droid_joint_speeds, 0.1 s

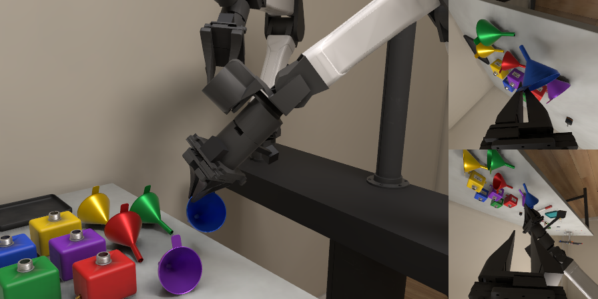R joints 28 -33 119 45 81 -14, 293 -158 269, 59 49 -64, -69 72 -8, 31. L joints 39 19 109 8 90 60, 419 -36 113, 54 -44 -72, -17 78 -60, 4. Camera 795 597 387, -55 -80 -25, -83 56 0

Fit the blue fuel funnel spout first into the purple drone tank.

[0.02, 0.35, -0.34, 0.10, 0.07, 0.17, 0.59, 0.00, -0.12, 0.12, -0.23, -0.15, -0.64, 1.00]
